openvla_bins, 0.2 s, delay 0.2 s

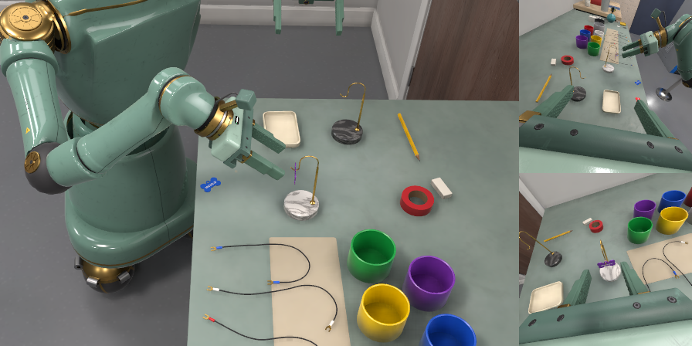R 29 -24 1116, 77 47 44, -4 72 -69, 54. L 98 -290 1290, -1 96 -27, -100 -2 -3, 110. Camera 919, 4 -68 -73

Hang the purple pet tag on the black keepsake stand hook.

134 134 133 126 145 112 125 128 128 128 128 128 128 255
